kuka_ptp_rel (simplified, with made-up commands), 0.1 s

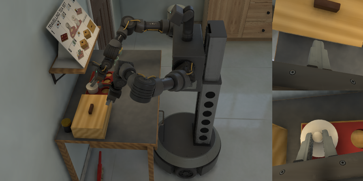R joints 104 -10 -112 73 -59 -16 -17, 664 80 848, 61 11 -79, 18 -98 0, 21. L joints 134 51 -123 129 -69 -2 -16, 498 340 934, 43 0 -90, 0 -100 0, 0. Torso joints 584. Base. Camera 147 1449 2083, 12 -72 -68, -99 -10 -6

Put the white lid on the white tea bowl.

R: PTP_REL {A1 0.10, A2 0.04, A3 0.04, A4 0.18, A5 -0.04, A6 -0.15, A7 0.13}
R: GRIP(39.7)
L: GRIP(3.6)
